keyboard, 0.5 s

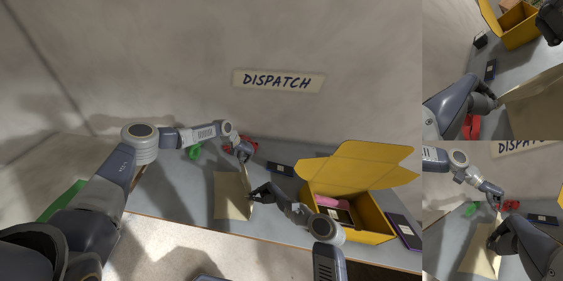R 158 549 289, -72 66 20, 18 -10 98, 0, tips 15 38 126, 16 52 126, 7 45 63, -10 43 56, -22 42 51. L 155 570 475, 0 100 0, -99 0 -13, 0, tips 15 -41 125, 16 -54 126, 6 -45 63, -10 -43 56, -22 -42 51. Base. Head 10 42. Camera 685, 0 67 74, 100 0 0

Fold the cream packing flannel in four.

R> a26 f6 k1 q1 l5 L> a21 f5 w1 e1
